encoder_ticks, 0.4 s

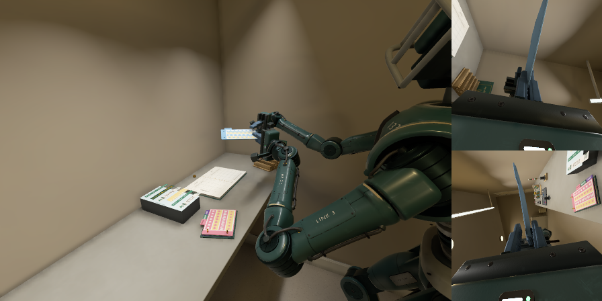R joints 64 -3 -1 50 -93 93 17, 599 12 307, -9 99 -6, 13 -5 -99, 22. L joints 44 33 -52 121 -17 -47 -27, 553 54 299, 92 -38 14, -13 6 99, 2. Torso joints 363. Base. Camera 67 713 510, 67 -67 -31, -72 -70 -5
2772,2010,2038,2618,988,3111,2237,22,2546,2419,1462,3429,1852,1510,1745,2,363,0,0,2048

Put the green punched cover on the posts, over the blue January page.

2776,2027,2060,2615,986,3139,2236,22,2548,2418,1462,3429,1854,1509,1744,0,362,0,0,2048
